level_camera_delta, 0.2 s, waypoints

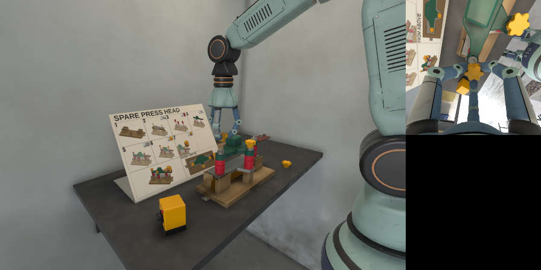R 63 181 614, 1 100 0, 58 0 -82, 27, tips 0 -21 146, 20 12 146, -18 11 146. Base. Camera 391, 0 29 96, 100 -1 0

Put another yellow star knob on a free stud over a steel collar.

R497515500500496500485t500518491i476485486m523487486 B500500500
